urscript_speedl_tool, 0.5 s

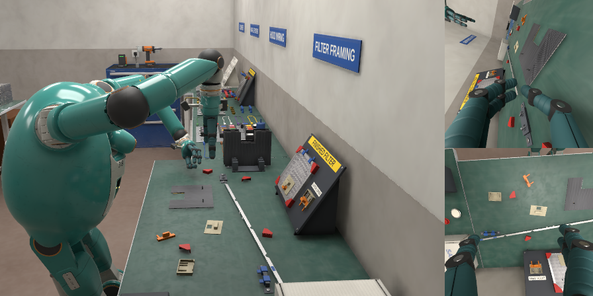R -33 354 1141, 0 100 0, -6 0 100, 126, tips 0 -75 146, 12 74 147, -12 74 147. L -116 603 1683, 35 26 -90, -36 92 13, 6, tips 0 12 145, 12 -11 147, -12 -11 146. Base. Camera 676, 0 30 95, 100 0 0

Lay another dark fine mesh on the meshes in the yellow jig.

speedl(in_tool([0.000, 0.000, 0.000, 0.00, 0.00, 0.00]), a=5) # right
rq_move(0) # right
set_thumb([0.000, 0.000, 0.000]) # right
set_index([0.000, 0.000, 0.000]) # right
set_middle([0.000, 0.000, 0.000]) # right
speedl(in_tool([-0.065, -0.033, -0.061, 0.71, -0.36, -0.73]), a=5) # left
rq_move(243) # left
set_thumb([0.000, 0.000, 0.000]) # left
set_index([0.000, 0.000, 0.000]) # left
set_middle([0.000, 0.000, 0.000]) # left
set_base([0.000, 0.000, 0.000])
